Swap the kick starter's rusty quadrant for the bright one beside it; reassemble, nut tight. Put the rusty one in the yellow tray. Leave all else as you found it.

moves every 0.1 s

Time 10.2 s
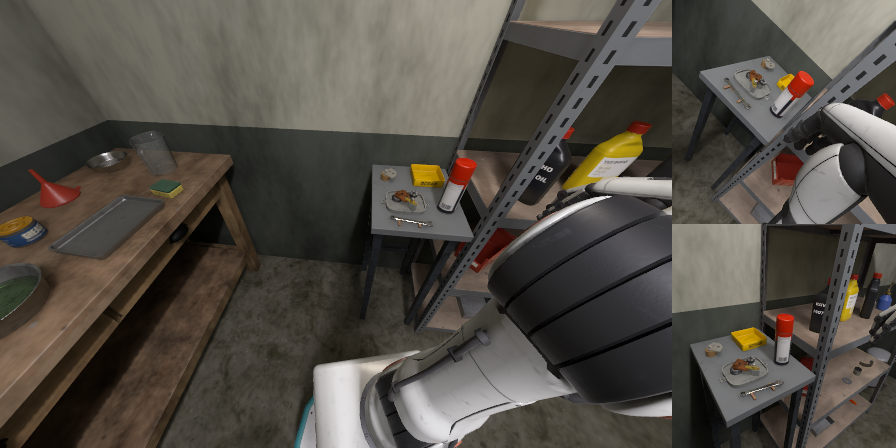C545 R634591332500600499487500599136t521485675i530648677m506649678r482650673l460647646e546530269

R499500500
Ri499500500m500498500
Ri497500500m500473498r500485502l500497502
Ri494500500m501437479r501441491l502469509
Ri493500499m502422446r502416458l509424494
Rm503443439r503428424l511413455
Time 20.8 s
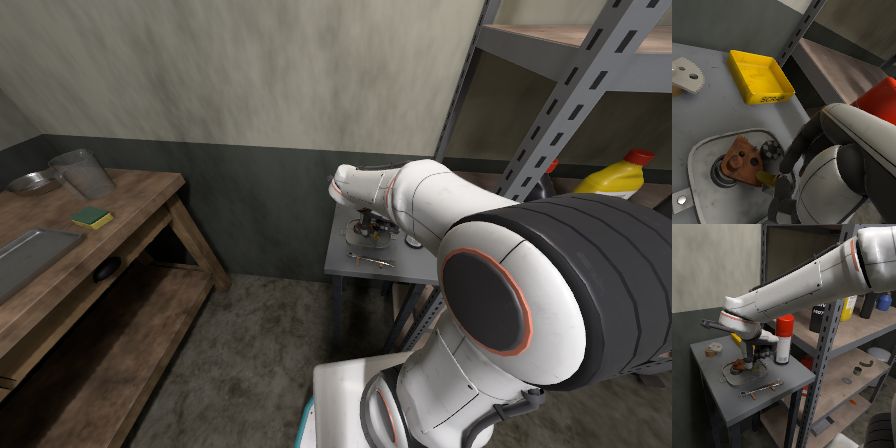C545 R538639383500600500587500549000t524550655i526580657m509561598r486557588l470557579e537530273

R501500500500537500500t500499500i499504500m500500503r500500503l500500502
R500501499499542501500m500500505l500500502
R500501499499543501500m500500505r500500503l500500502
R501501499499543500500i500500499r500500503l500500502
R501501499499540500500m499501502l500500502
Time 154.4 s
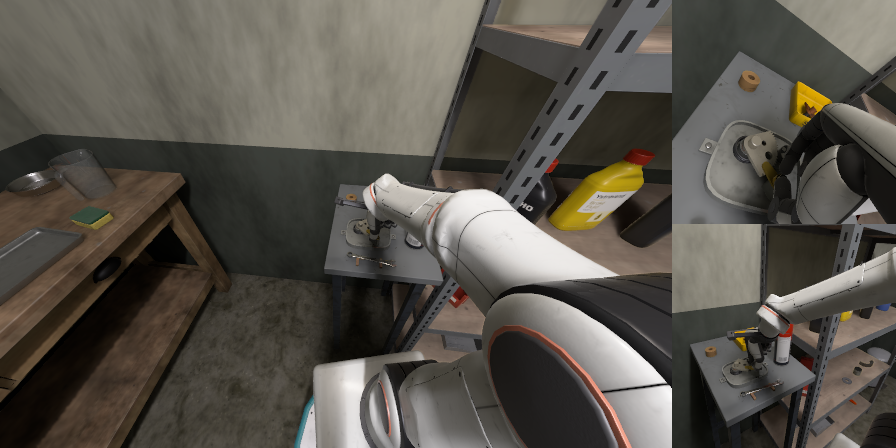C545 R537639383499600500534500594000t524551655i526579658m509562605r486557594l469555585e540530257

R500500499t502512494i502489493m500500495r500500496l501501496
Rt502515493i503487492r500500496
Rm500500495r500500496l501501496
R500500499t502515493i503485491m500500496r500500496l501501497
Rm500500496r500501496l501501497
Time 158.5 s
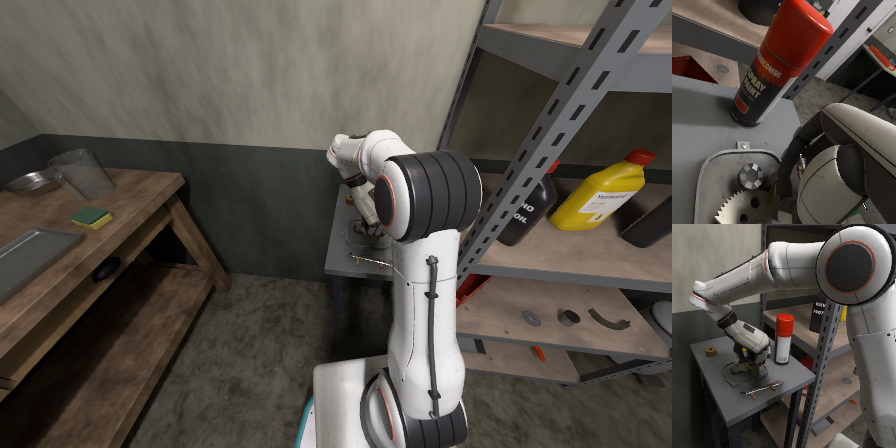C545 R538639383500600500574500432000t523553655i529569653m509564589r486561579l469560572e530540306

Rt503517493i500493497
hold
Rt504518492i501492496
R500499499i502492495
Rl500500499
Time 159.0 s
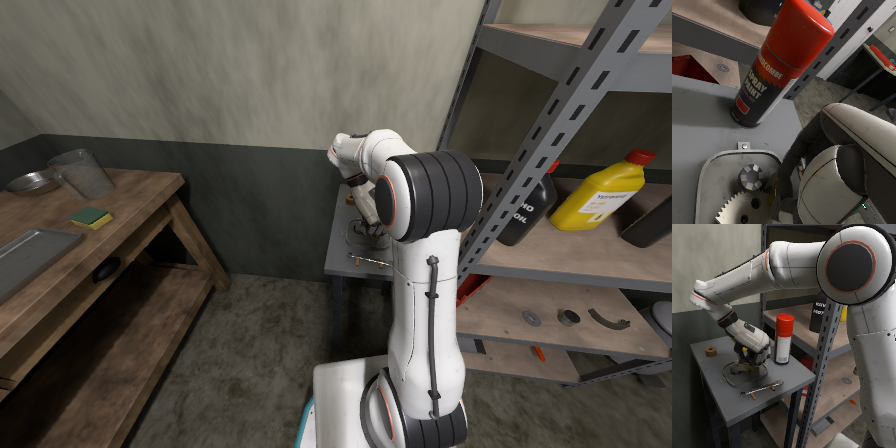C545 R538639383500600500574500432000t522554655i527569654m509564589r486561579l469560572e531540306

hold
R501500497
Rt503516491i502492494
Rt503511494i502496497m500501497r500502497l499501498
R501499499t502506496i501500499m500501496r500501497l499501497
Rt501502499i499504502m500501498r500501498l500501499
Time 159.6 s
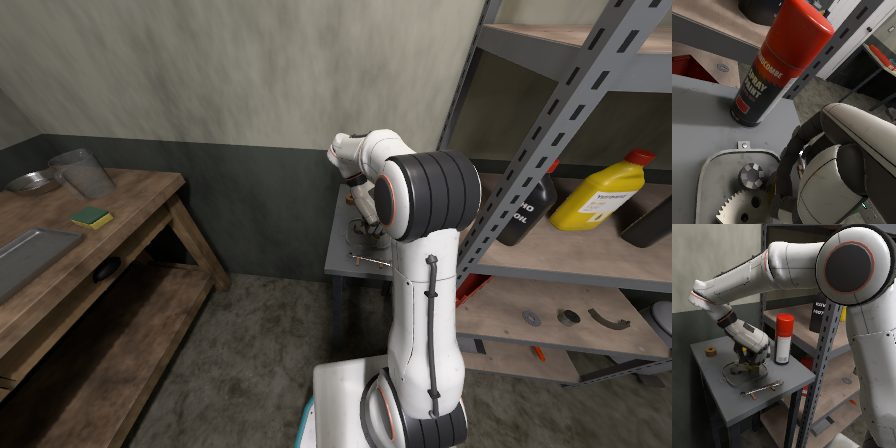C545 R538639383500600500573500432000t523555655i529570654m509565586r486562577l467560570e531540307

Rm500499504r500499503l502499503
Rm500498507r500498506l502498506
Rm500498507r500499503l501499503
R501500499500498500500t500500499i499503501m500499506r500499502l500499502
R501500498500495500500t500496499i499508501m500499508r500499503l501496505
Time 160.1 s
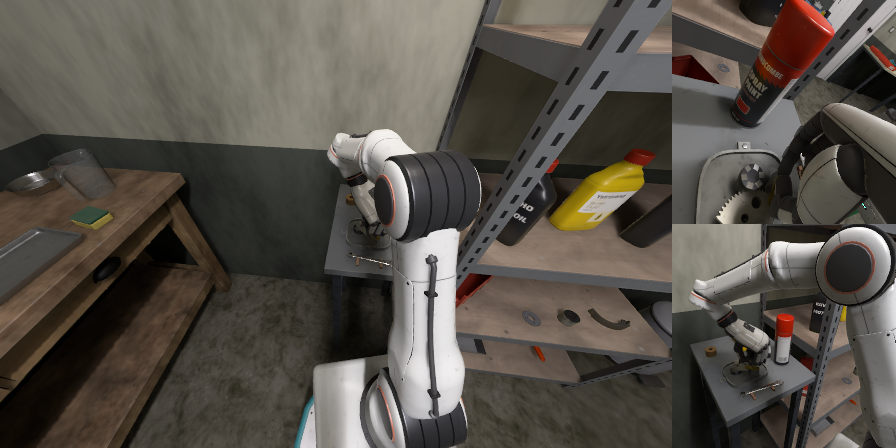C545 R538639383500600500574500433000t524554655i528573655m509563594r486561581l468559574e530540307

R501499498501495500500t500493500i498513502m500500509r500499507l502496507
R501498498t500493500m500500509r500498506l501498508
R500491498500500500500t500496500i498508501m500500506l501500506
R499482499i499502500r500500503
R495473498t501497500i499503499r500500503l501500502
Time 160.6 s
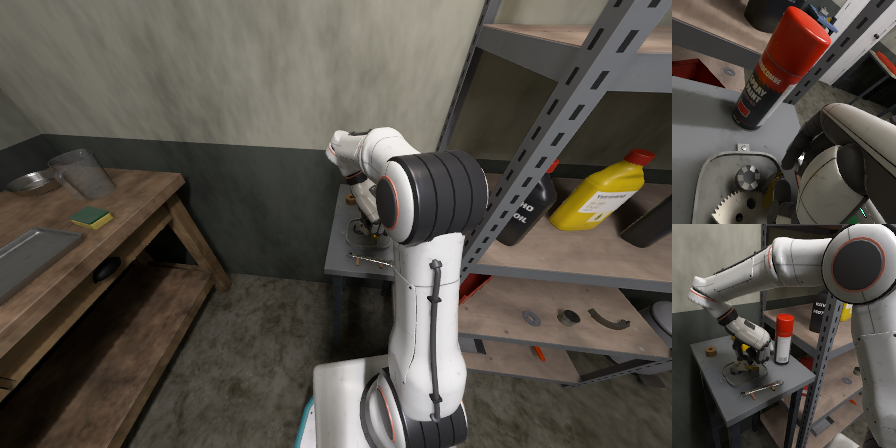C545 R538635383500600501577501436006t524547654i525587657m509562605r486558589l470555583e531539304

R490468498t500498501i499501500
R485466498t501493501i499507500r500500503
R483469497t500498500i499502500r500499502
R486475497t500494500i499507500r500499502
R491483498
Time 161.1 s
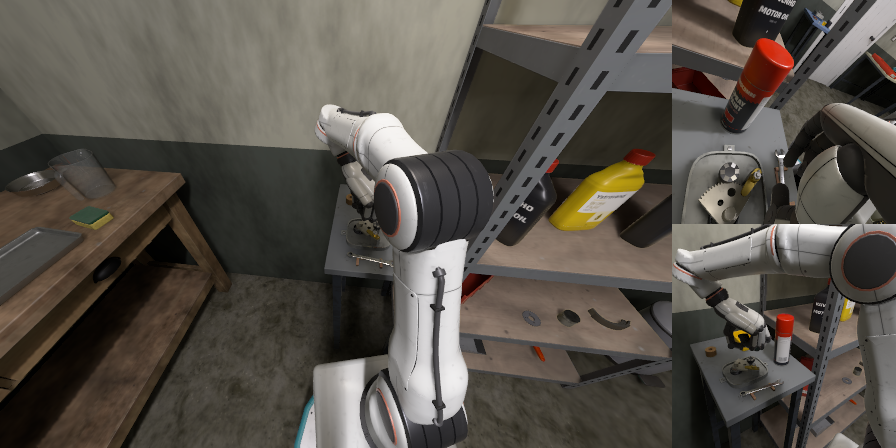C545 R531619382500600501577501436013t524542655i524592657m509562605r486558593l470555584e529538301

R496491499
Rt500498500
hold
R500500499
hold
Ri500499500
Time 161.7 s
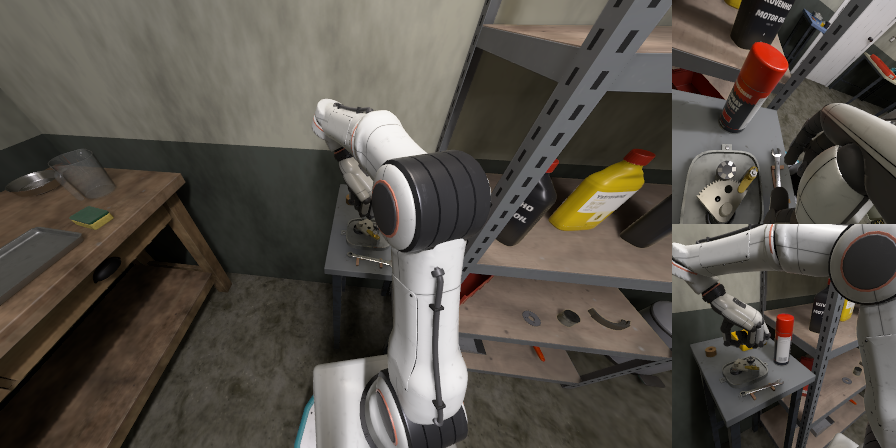C545 R529617382500600500577500436020t524538655i524596657m509562605r486557593l470555584e529538301

hold
R501499498
hold
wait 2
R503503499500495500500i500499500
R506508499500490500500t500503499i501496499m500500499r500500499l500501499
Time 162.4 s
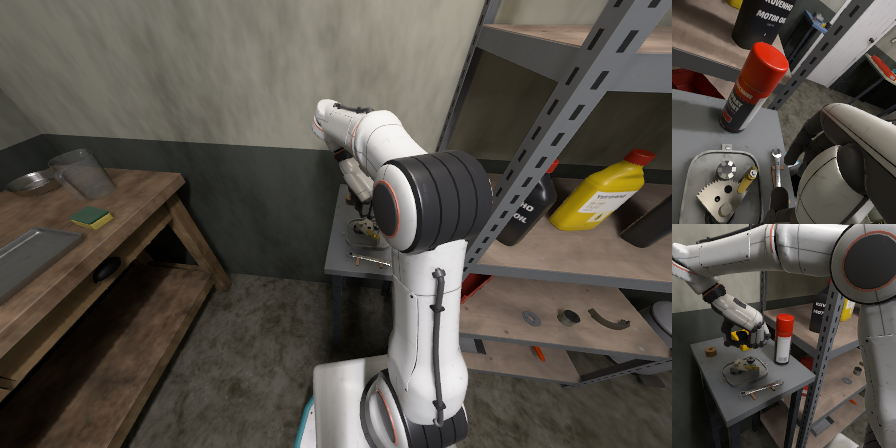C545 R530617382500600500579500438019t524538655i524595657m509562605r486557593l470555584e529537300

R508511499500487500500t500502500i500497500m499500500r500500501l500500501
R509513500500486500500t500501499i500498499l500500501
R509513500501485500500t501505498i501495498m500500498r500500498l501500498
R509513499501485500500t500503500i500495500m500500501r499500500l501500500
R509512499501485499500t500503501i500496501
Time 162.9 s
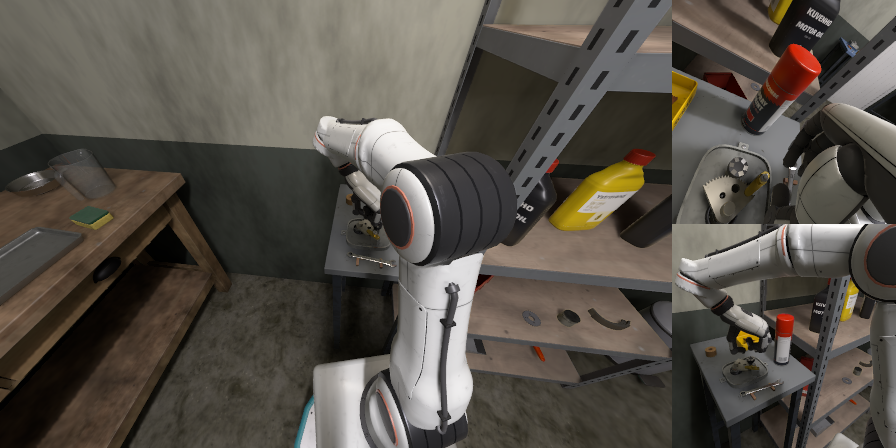C545 R534625382499600500592501461011t525543653i525589655m509562604r486557592l470555583e531535294

R509514500500484499500t500502501i500497501r500500502l500500501
R509515500500485500500t500503501i501495500
R509516499501487500500t500503500
R506518499501491500500t500504500
R503519499501495499500t500504500
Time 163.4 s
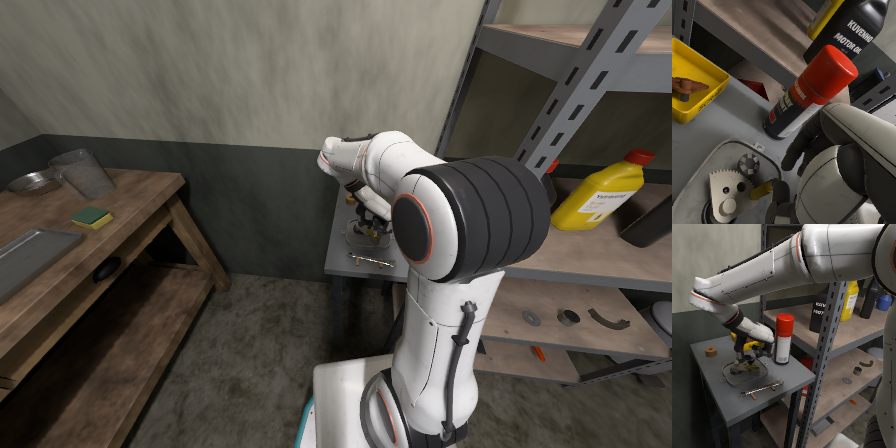C545 R538634382499600500599501486006t524546655i526585657m509561605r486557594l470555584e532533290

R501516500t500500499i500498499
R500511499t501504498i501494498m500500497r500500497l500500498
R501504499t500499500i500499500m500501500r499500500l501500500
Rt500504499i500497499m500500498r500500498l500500499
Rt499500501i499503501m500500502r500500501l500500501
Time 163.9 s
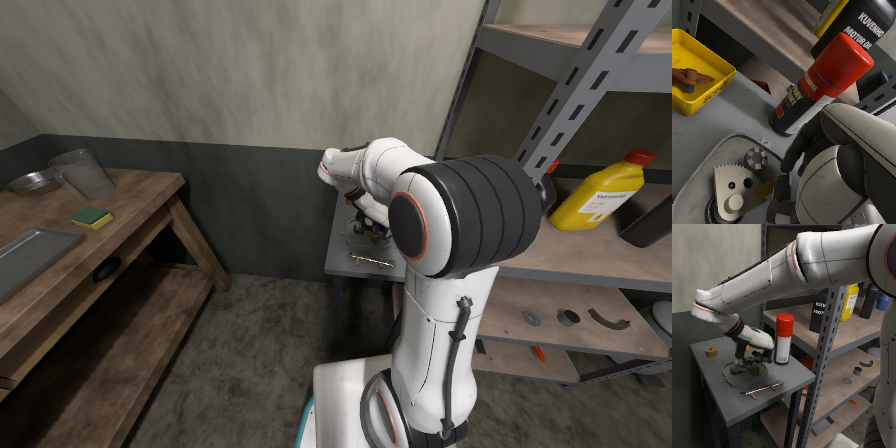C545 R538639382500600500599500488001t525550654i526582656m509562604r486557593l470555584e532534291

Rt500502501i500498501r500500501l500500501
Rt500499501i500496501
R500500499
Ri501495500
Ri501495500
